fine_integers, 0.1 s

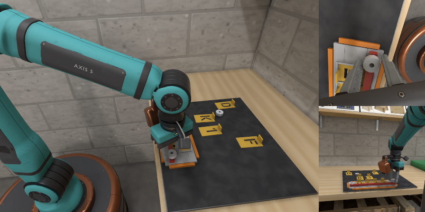R 539 68 49, 0 0 -100, -72 -69 0, 36. Camera 605 -293 507, -21 77 -60, 97 24 -3
53943,6796,4893,-28873,12379,-14,3596

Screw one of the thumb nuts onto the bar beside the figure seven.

53972,6810,4918,-30729,6496,8,3596
